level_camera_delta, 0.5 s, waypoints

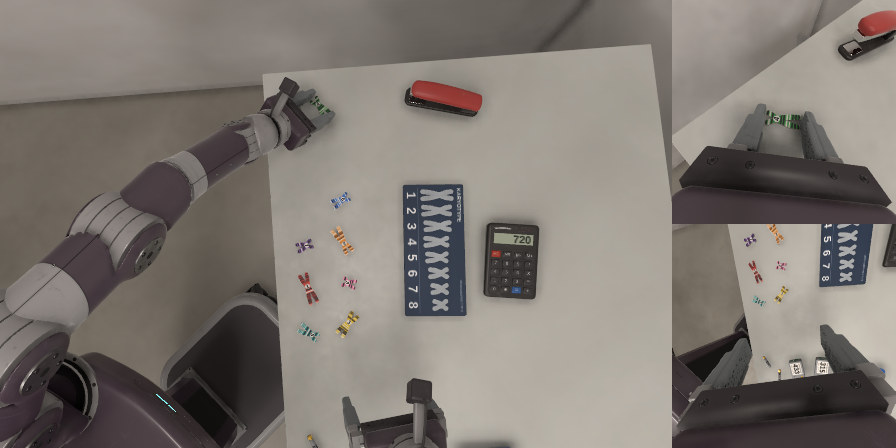R 62 684 -206, -16 96 22, 98 13 15, 94. L -45 908 302, 56 66 50, 66 1 -75, 49. Camera 927, -1 100 7, 100 1 0

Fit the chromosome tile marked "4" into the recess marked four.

R500500500500500500500 L506487491500509500497
